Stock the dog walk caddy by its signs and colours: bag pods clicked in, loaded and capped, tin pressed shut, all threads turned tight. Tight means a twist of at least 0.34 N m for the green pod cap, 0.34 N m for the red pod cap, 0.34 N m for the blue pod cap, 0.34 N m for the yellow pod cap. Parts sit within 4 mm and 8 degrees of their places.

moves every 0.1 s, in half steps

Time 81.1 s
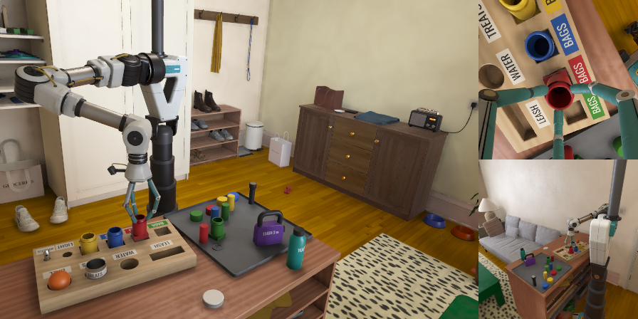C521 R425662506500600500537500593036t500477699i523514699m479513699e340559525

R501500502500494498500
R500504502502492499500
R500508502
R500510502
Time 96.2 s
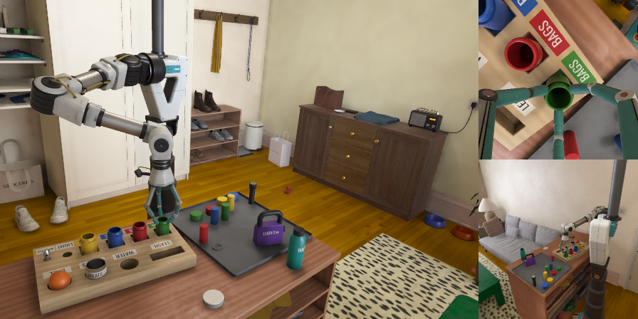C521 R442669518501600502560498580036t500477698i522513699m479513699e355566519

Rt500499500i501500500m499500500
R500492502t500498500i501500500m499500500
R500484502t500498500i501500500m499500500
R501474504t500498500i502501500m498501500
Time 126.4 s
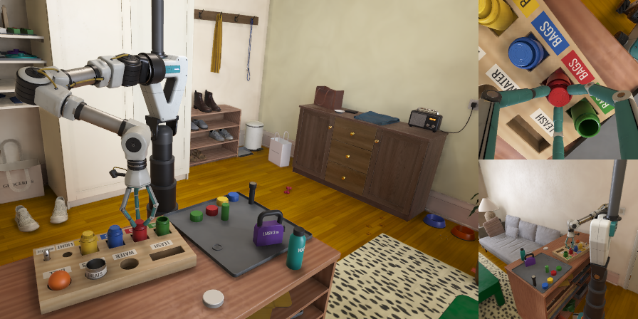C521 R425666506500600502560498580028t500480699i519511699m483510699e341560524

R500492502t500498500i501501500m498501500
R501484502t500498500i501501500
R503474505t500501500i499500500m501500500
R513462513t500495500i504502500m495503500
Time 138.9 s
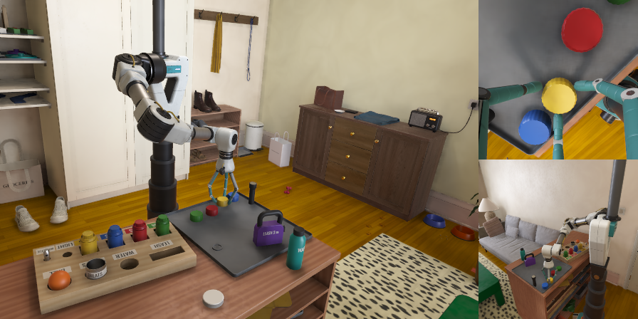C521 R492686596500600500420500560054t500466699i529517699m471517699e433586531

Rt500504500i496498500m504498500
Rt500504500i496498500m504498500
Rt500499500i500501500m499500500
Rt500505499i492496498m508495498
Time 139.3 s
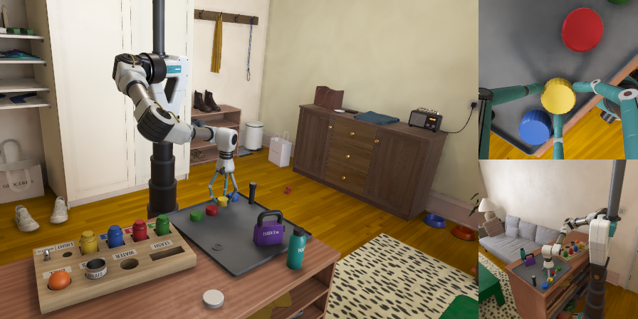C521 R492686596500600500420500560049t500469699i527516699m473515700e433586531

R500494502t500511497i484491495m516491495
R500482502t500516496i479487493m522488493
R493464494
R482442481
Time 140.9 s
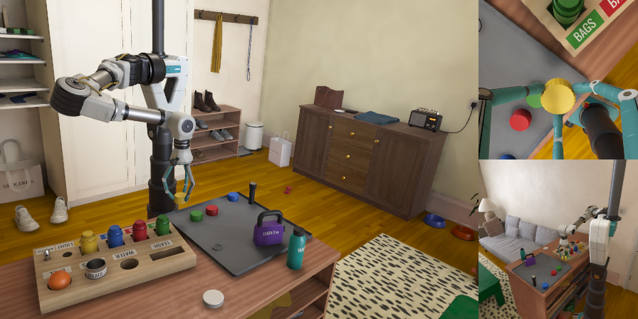C521 R450662550500600500425500566045t500471698i525515699m475514699e373564514

R400474394500506500500
R400474394500506500500
R400472394500506502500
R401472395500506502500
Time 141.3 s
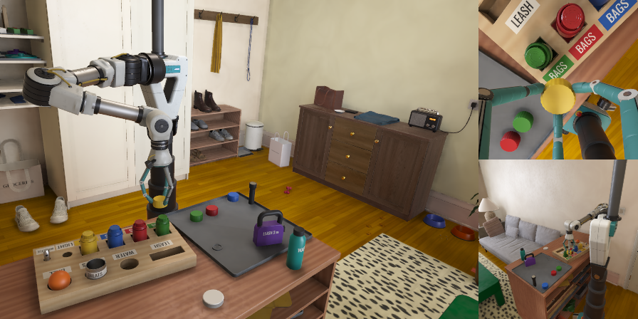C521 R436659534501600500427500568045t500471698i525515699m475514699e349559520

R401472395500506502500
R401472395498506500500
R400472392498506500500
R400472394498506501500
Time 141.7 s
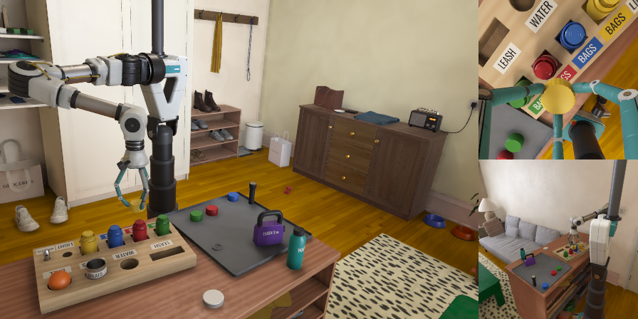C521 R420655517501600500429500571045t500471698i525515699m475514699e332556529

R400474394500506502500
R400476394500506502500
R400484394
R401496395498506500500
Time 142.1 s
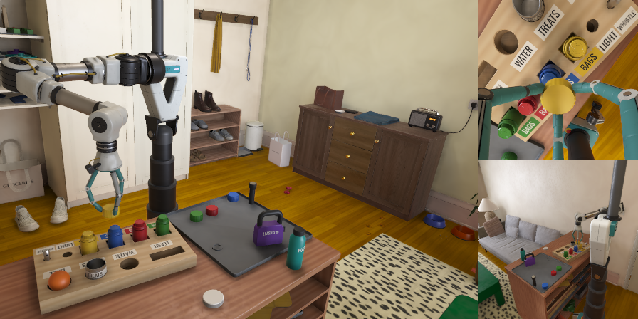C521 R404651499500600501432500573045t500471698i525515699m475514699e323554537

R413514408
R431534426
R454542452498502501500
R475542476
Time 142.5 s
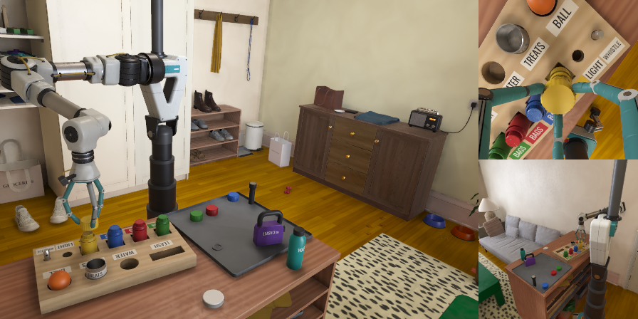C521 R391656485500600500433500574045t500471698i525515699m475514699e321553538

R490532491
hold
hold
hold
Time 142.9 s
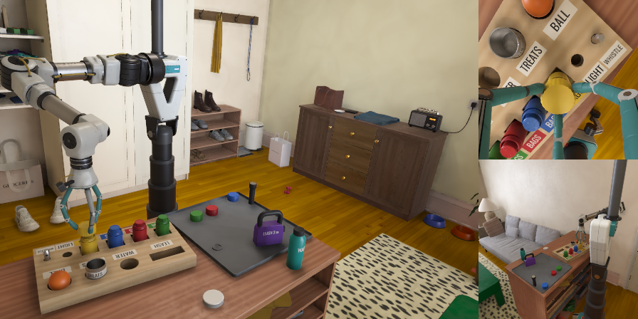C521 R390660484500600500433500575045t500471698i525515699m475514699e322554538

hold
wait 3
R503496505
hold
hold
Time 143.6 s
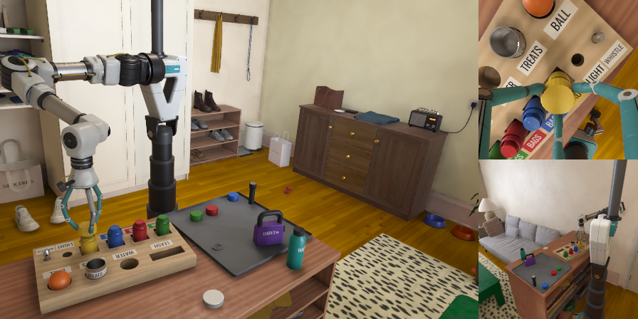C521 R390660484500600500434500575045t500471698i525515699m475514699e322554537

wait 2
R499500504
R497504505
R497508505
R499510506
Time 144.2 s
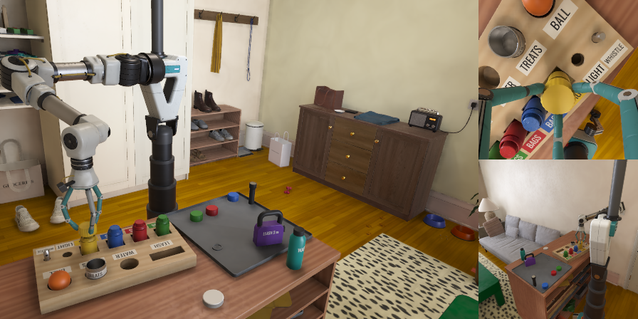C521 R390661484500600500433500575045t500471698i525515699m475514699e322554537

R499512504
R500512502
R500512502
R500512502
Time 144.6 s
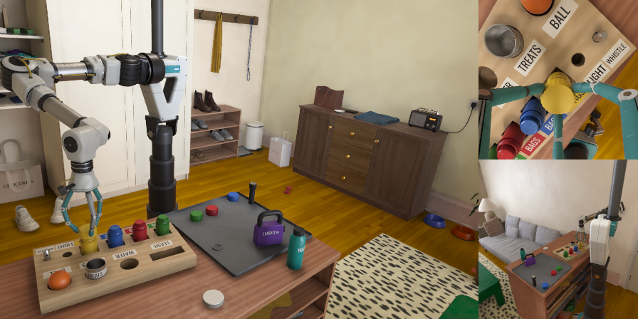C521 R390663484500600500433500575045t500471698i525515699m475514699e323554537

R499512504
R499512504
R499512504
R499510504
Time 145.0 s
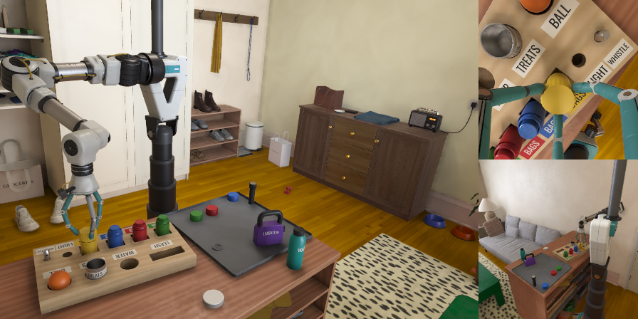C521 R390666484500600500434500575045t500471698i525515699m475514699e323554536

R499496504
hold
hold
hold
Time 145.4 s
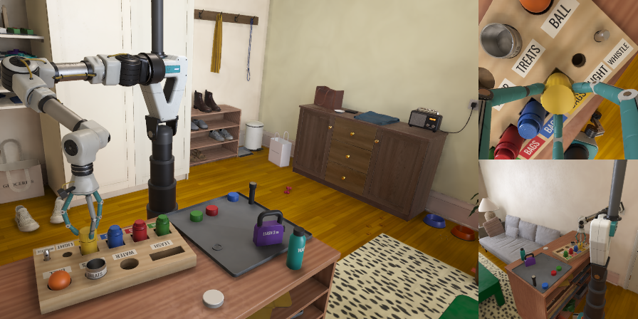C521 R390665484500600500434500575045t500471698i525515699m475514699e323554536

hold
hold
R501502502500528498500t500516497i479488494m522489494
R501504502502560499500
R501504502502596499500
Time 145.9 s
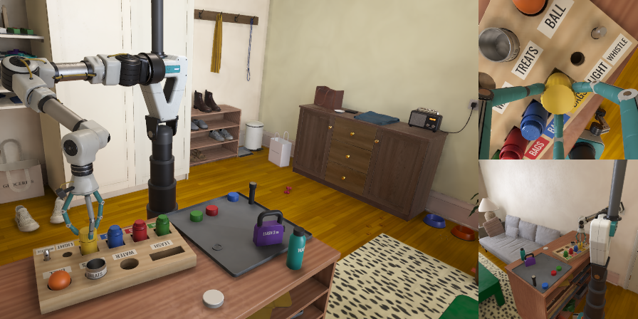C521 R390666484500600500443500582045t500471699i526514699m475515699e323554536

R501504504502622500500t500516496i477488493m521486493
R501504504500640500500
R501504504500648500500
R501504504500650500500
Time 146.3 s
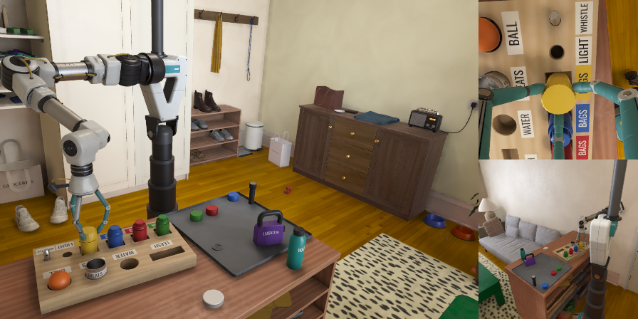C521 R390666484500600500500500600045t500471699i526514699m475515699e324554536

R501504504502650500500
R501504504502650500500
R501504502502652500500
R501504504502652500500
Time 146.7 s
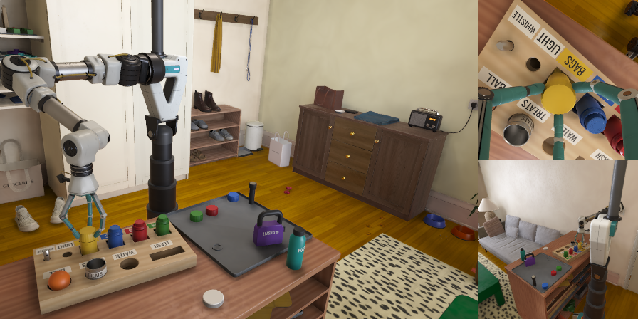C521 R390666484500600500574500568045t500471699i526514699m475515699e324553536

R501504504500652500500
R501504504500650500500
R501504502500650500500
R501504502502650500500i476489493
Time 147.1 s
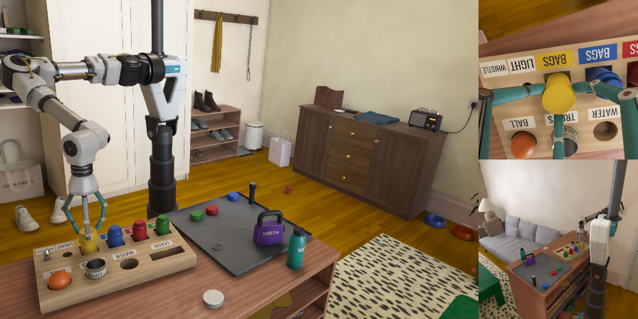C521 R390666484500600500598500481045t500471699i526514699m475515699e324553536

R501504502502652500500
R501504502500652500500
R501504502500652500500
R501504502500650500500
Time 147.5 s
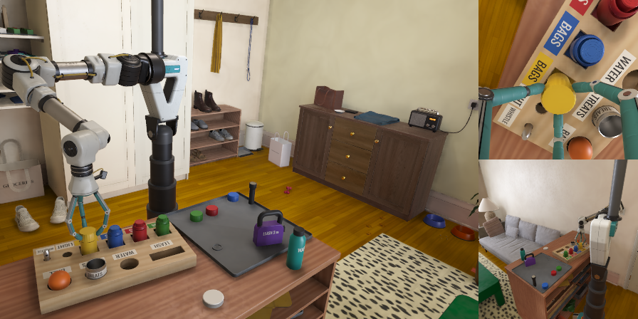C521 R390666484500600500560500420045t500471699i525515699m475515699e324553536

R501504502500650500500
R501504502500650500500
R501504502500652500500
R501504502500652500500
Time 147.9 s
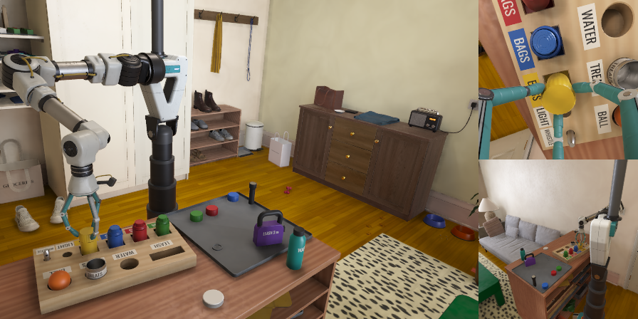C521 R390666484500600500471500404045t500471699i525515699m475514699e325552535

R501504502500652500500
R501504502500650500500
R501504504500648500500
R501504504500632500500
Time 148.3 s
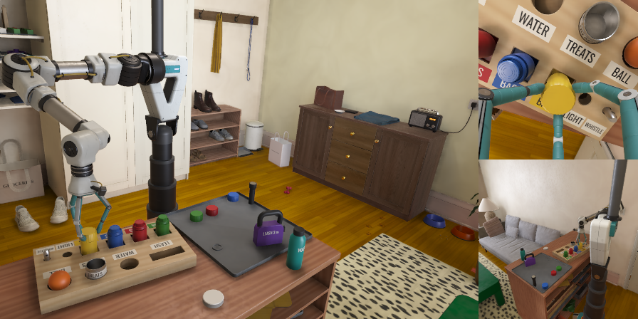C521 R390666484500600500415500448045t500471699i525515699m475515699e325552535

R501504504500610500500
R501504502500574500500i477489493m521486493
hold
hold
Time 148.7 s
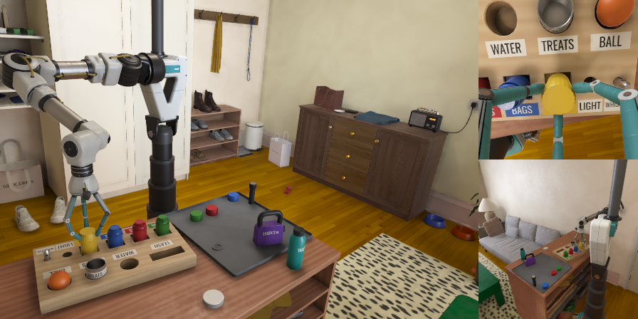C521 R390666484500600500400500504045t500471698i525515699m475515699e325552535

hold
hold
hold
R499500504t500508498i489494497m511493497
R499498504t500501500i500500501m500500501
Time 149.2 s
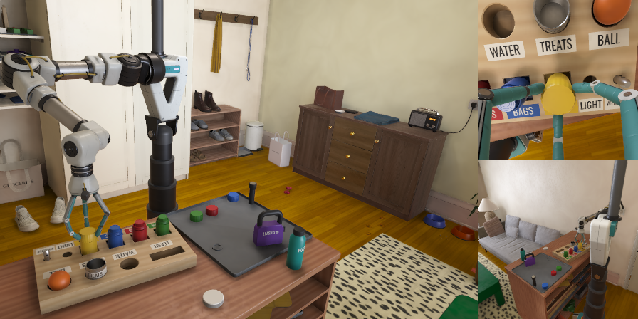C521 R390666484500600500400500506046t500471698i525515699m474515699e325552535

R499496504t500499500i501500500m499500500
R501496504500496500500t500499500i501501500m499501500
R501494504500472500500t500498500i501501500m499501500
R503490503500440500500t500498500i502501500m498501500
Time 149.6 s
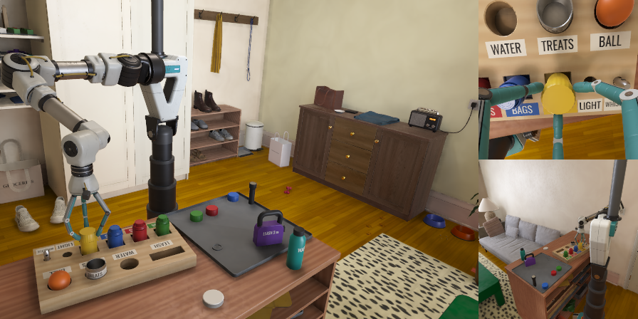C521 R390666484500600500400500502050t500469699i527517699m472516699e325552535

R503490503500402500500t500498500i502501500
R501490504500372500500
R501492504500354500500
R499494504500346498500t500499500i501500500m499501500
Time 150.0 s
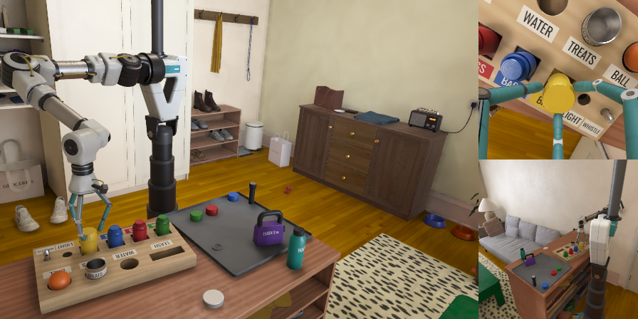C521 R390665485500600500417500444054t500467699i529518699m471516699e325551535

R499496504500344498500
R500496502500344498500t500499501i501500500
R499496504498344500500t500499501i501500500
R497498503498344500500e500504498
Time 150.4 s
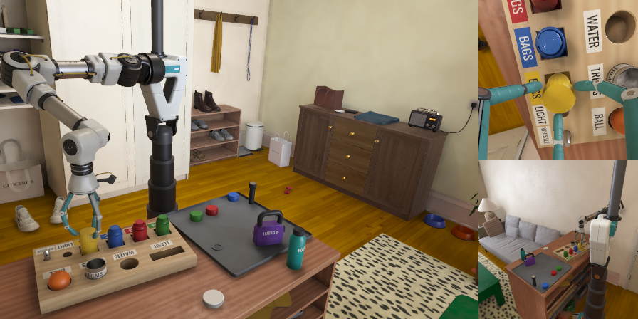C521 R390665485500600501501501400057t500465700i530518699m470517699e325550535

R499496504498344500500t500499500
R500496502500344500500
R498498501500344500500
R500498502500344500500
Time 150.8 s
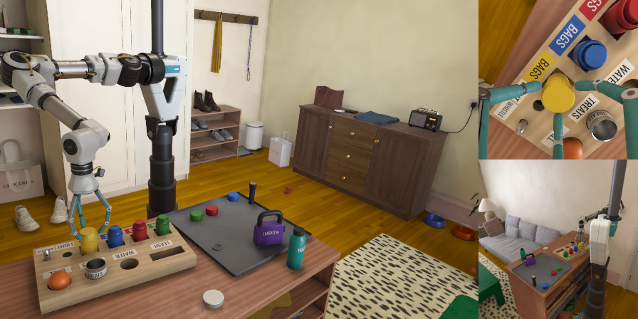C521 R390665485500600501577500436057t500464700i530518699m470517699e324550536

R500498502500342500500
R500496502498342500500
R500498502498342500500e499508498
R500498502500344500500
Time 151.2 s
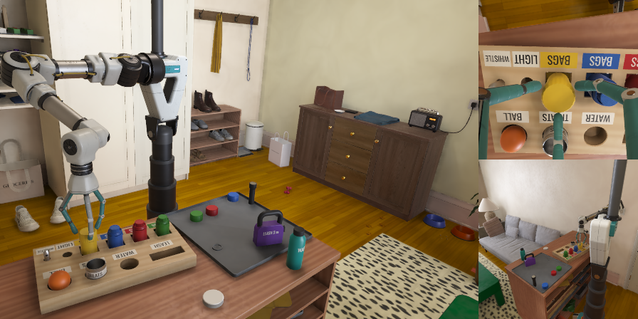C521 R390665484500600500598500518057t500464700i530518699m470517699e324550535

R501496502500344500500
R501496502500344500500
R501498502500344500500
R501498502500344498500
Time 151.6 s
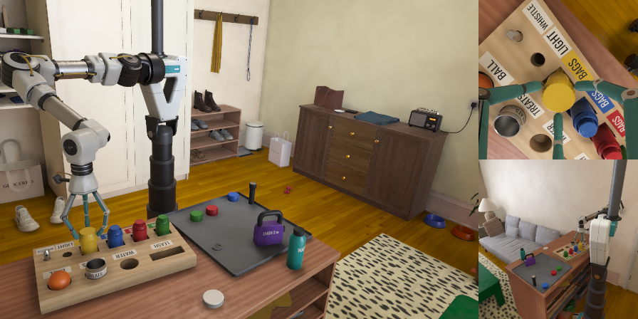C521 R390665484500600501559500581057t500464700i530518699m470517699e325551535

R501498502499344498500
R501498504499344498500
R501498504498342500500
R501500504498346500500t500503500i498499500m502499500
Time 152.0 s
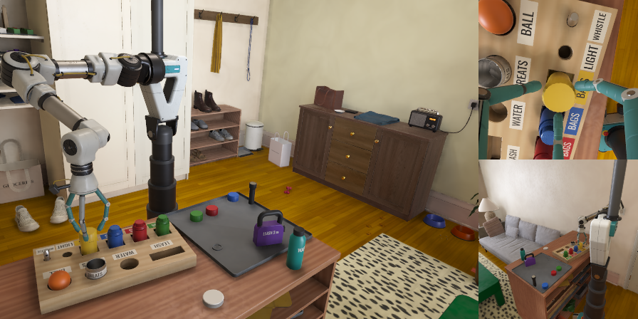C521 R390665484500600500466500594057t500464700i530518699m470517699e325550535

R501504504500362500500t500505500i496498500m504498500
R501504502500386500500t500505500i496498500
R500502502500426500500t500505500i501500500m504498500
R500500502498460500500t500505500i501500500m504498500
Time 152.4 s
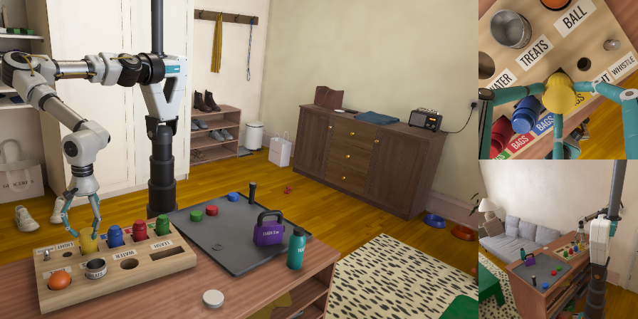C521 R390666484500600501419500558049t500471700i529517699m473515699e325550535

R500500502t500501500m499500500
R499500504500500500500t500506498i491494498m509496498
R499502504500528500500t500512496i482489495m518491495e500510498
R499504504500560500500t500518495i476486493m525487492
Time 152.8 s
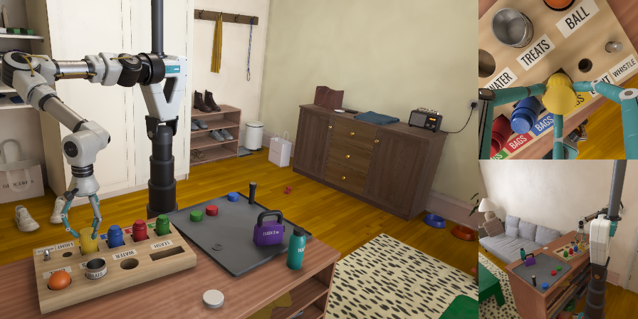C521 R390666484500600500421500561046t500473699i528515699m475515699e325550535

R500504502500598500500i477488493
R497504503500628500500i476489493m522486493
R497504503502646500500
R497502503502656500500
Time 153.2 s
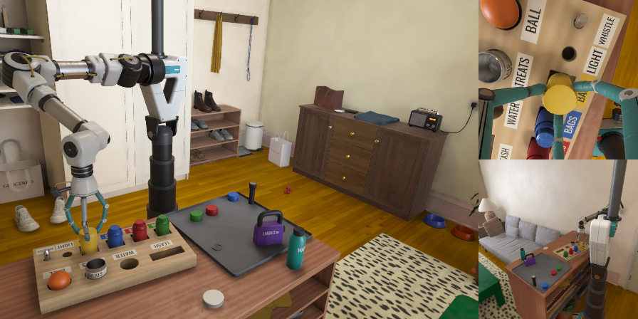C521 R390667484501600500477500597045t500473699i527515699m475515699e325551535

R497502503502658500500
R499502506502658500500
R499502506500658500500i476490494m522486493
R501502506500658500500
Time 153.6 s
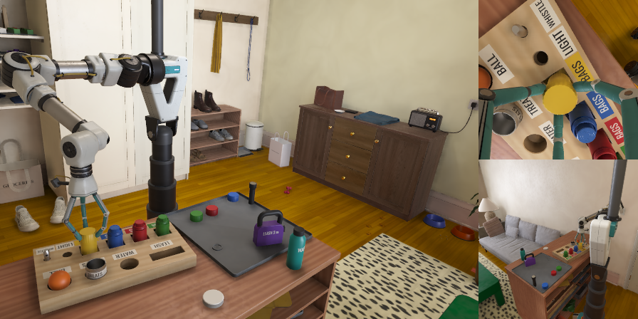C521 R390667484501600500551500586045t500473699i527515699m475515699e325551535

R501502506502658500500
R503502507502658500500
R503502507502660500500
R503502507500660500500e499510498
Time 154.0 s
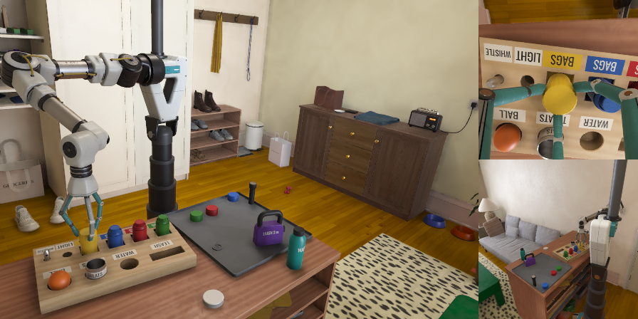C521 R389667484500600500600500505045t500473699i527515699m474514699e325550535

R503502507500658500500i476491494
R505502505500658500500
R505502505502658500500
R505502503502658500500
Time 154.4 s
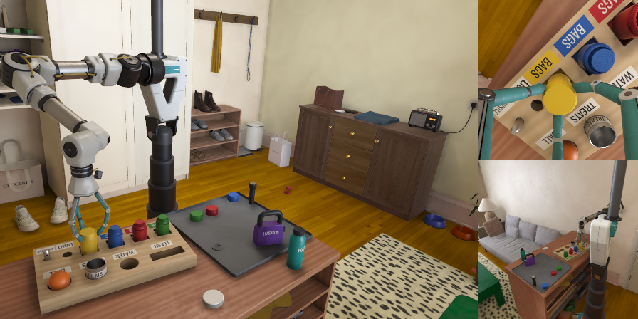C521 R389667485500600500568500427045t500473699i526516699m474514699e325551535

R505502503500658500500
R505502503500658500500
R503502503500658500500
R504502501500658500500m524489493
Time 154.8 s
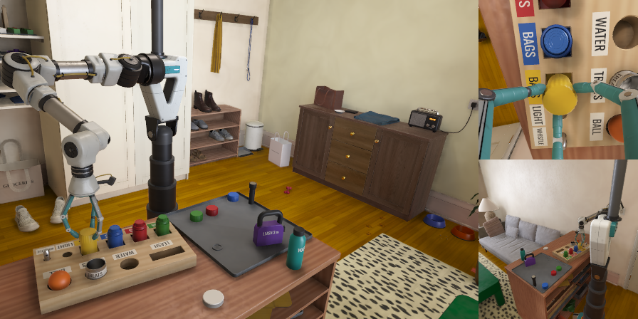C521 R390667485500600501488501401045t500473699i526516699m474514699e325551535

R504502501500658500500
R502502500500660500500
R502502500500660500500
R502502500500656500500
